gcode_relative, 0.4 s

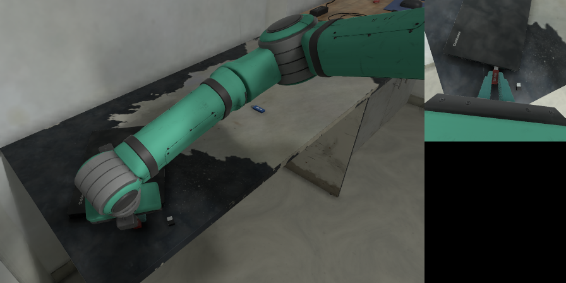R 289 570 760, 46 12 -88, 25 -97 -1, 17. Camera -153 361 1329, 78 5 -62, 3 -100 -4

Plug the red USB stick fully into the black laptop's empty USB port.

G91 G1 X1.2 Y2.2 Z1.2 A-0.3 B0.2 C-4.8 S0.1
